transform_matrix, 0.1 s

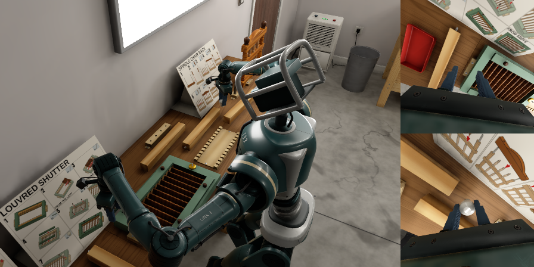R 455 -526 58, 1 0 -100, 77 -64 1, 32. L 410 413 186, 1 0 -100, 26 -96 0, 43. Base. Camera -136 908 1075, 35 -70 -63, -88 -47 3
right matrix: 0.641 0.767 0.006 0.455 0.767 -0.641 -0.002 -0.526 0.002 0.005 -1.000 0.058; gripper: 0.032
left matrix: 0.964 0.264 0.009 0.410 0.264 -0.964 0.003 0.413 0.009 0.000 -1.000 0.186; gripper: 0.043
base: 0.000 0.000 0.000

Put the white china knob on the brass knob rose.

right matrix: 0.599 0.801 0.007 0.453 0.801 -0.599 -0.001 -0.514 0.003 0.006 -1.000 0.102; gripper: 0.000
left matrix: 0.964 0.264 0.008 0.410 0.264 -0.964 0.003 0.413 0.009 -0.001 -1.000 0.186
